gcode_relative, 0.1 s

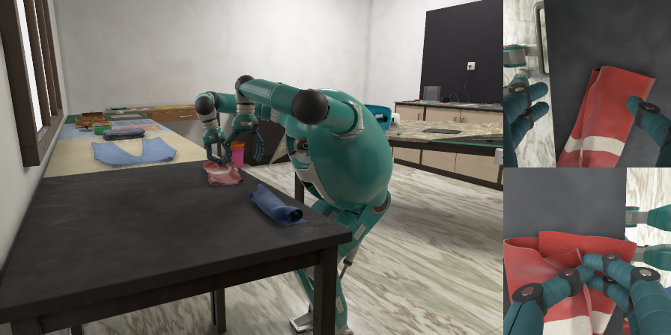R 432 -102 859, -26 0 -97, -97 3 26, 0, tips 0 -2 140, 12 4 143, -12 4 143. L 432 131 924, 7 0 -100, 100 0 7, 84, tips 0 52 145, 12 -49 146, -12 -50 146. Base. Camera 889 1279 1188, -38 -90 -24, -92 39 -2

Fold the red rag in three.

T1 G91 G1 X0.1 Y-0.5 Z-0.7 A-0.1 B0.2 C-0.1 S0.0
T2 G91 G1 X0.0 Y0.0 Z0.0 A0.0 B0.0 C0.0 S84.5
